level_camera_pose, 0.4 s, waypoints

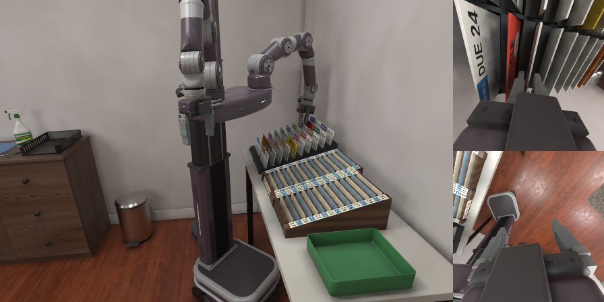R -104 277 836, 0 100 0, -64 0 -77, 94. L 439 494 1627, -18 98 -2, -98 -18 -6, 20. Base. Camera 671, -2 37 93, 100 5 0
R474569459500600500436500423094 L610624657482598498402482494020 B500500500

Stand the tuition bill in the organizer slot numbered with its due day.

L610624657482598499402482494020
